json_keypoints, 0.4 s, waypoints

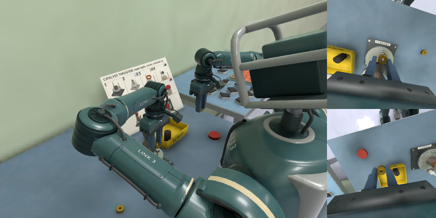R 384 -240 196, 0 0 -100, 1 100 0, 23. L 425 -5 135, 0 1 -100, -1 100 1, 28. Base. Camera -29 497 672, 55 -67 -50, -77 -64 0
{"right": {"points": [383.9, -239.2, 316.3, 384.2, -261.3, 196.4, 384.4, -217.9, 196.3]}, "left": {"points": [425.1, -6.7, 254.7, 424.8, 18.5, 135.0, 425.3, -29.3, 134.4]}, "base": [0.0, 0.0, 0.000]}

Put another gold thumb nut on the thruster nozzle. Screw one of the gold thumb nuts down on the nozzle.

{"right": {"points": [384.1, -240.3, 315.9, 384.4, -257.3, 195.9, 384.6, -223.8, 195.8]}, "left": {"points": [402.4, -1.0, 254.5, 402.7, 22.8, 134.6, 403.0, -24.3, 134.5]}, "base": [0.2, -0.4, -0.001]}
